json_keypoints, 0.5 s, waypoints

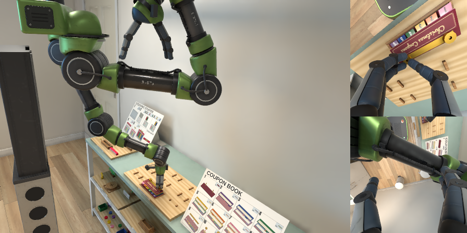R 232 -344 1628, 0 0 -100, 100 0 0, 126, tips 0 -75 146, 12 74 147, -12 74 147. L 468 -31 867, -3 -5 -100, 48 88 -6, 1, tips 0 7 142, 12 -11 146, -12 -11 146. Base. Camera -66 -999 1707, 50 79 -35, 86 -51 6
{"right": {"points": [232.3, -344.0, 1748.0, 158.8, -343.9, 1628.3, 304.9, -343.9, 1627.7], "thumb": [0.0, -74.8, 145.6], "index": [11.5, 73.6, 146.7], "middle": [-11.5, 73.6, 146.7]}, "left": {"points": [471.6, -24.6, 986.9, 473.0, -21.1, 866.5, 462.8, -39.9, 867.7], "thumb": [0.0, 7.3, 141.7], "index": [11.5, -11.1, 146.0], "middle": [-11.5, -11.2, 145.6]}, "base": [0.0, 0.0, 0.000]}

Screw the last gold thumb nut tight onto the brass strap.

{"right": {"points": [233.2, -343.9, 1747.8, 159.6, -343.9, 1628.2, 305.7, -343.9, 1627.5]}, "left": {"points": [476.1, -34.0, 983.2, 479.5, -34.0, 862.8, 459.7, -31.3, 863.9], "thumb": [0.0, -7.9, 133.9], "index": [11.5, 5.4, 138.5], "middle": [-11.5, 4.2, 138.2]}, "base": [-0.1, 0.0, 0.000]}
